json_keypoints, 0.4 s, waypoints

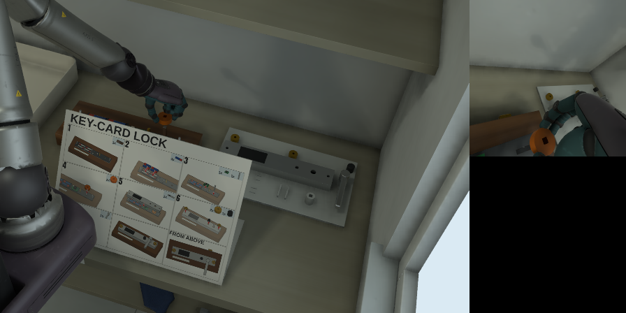R 534 -2 945, 1 -1 -100, 82 -57 1, 29, tips 14 24 124, 23 69 125, 6 69 125, -10 43 56, -22 42 51. Base. Camera -358 -563 1938, 63 26 -73, 46 -88 9
{"arm": {"points": [533.6, -1.3, 1064.5, 514.3, 12.0, 944.3, 554.5, -16.2, 944.7], "thumb": [14.5, 24.5, 124.2], "index": [23.2, 68.6, 125.4], "middle": [6.0, 68.5, 125.4], "ring": [-10.4, 43.2, 55.7], "little": [-22.0, 42.0, 51.0]}, "base": [0.0, 0.0, 0.000]}

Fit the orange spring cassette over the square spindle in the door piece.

{"arm": {"points": [533.0, -0.1, 1051.3, 520.2, 8.7, 931.1, 548.1, -11.3, 931.6], "thumb": [15.5, 41.6, 120.1], "index": [22.3, 61.5, 123.9], "middle": [5.9, 59.5, 122.6], "ring": [-10.6, 42.8, 55.7], "little": [-21.3, 41.2, 51.6]}}
